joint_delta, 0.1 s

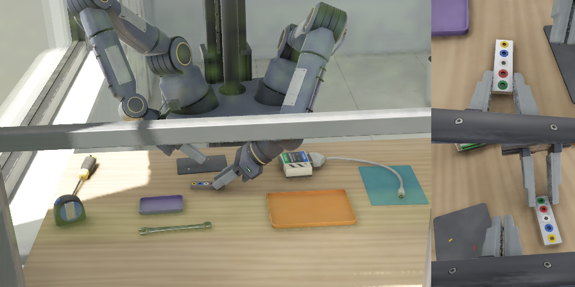R joints 39 34 20 120 42 33 46, 412 -155 54, 22 74 -63, 96 -29 0, 2. L joints -11 66 5 80 40 47 60, 489 -117 20, -20 -76 -62, -97 25 0, 24. Torso joints 479. Base. Camera 1985 -278 863, -89 9 -44, 13 99 -5

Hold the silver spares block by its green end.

R538494526512569451481504 L499501499499499500501476 B500500500
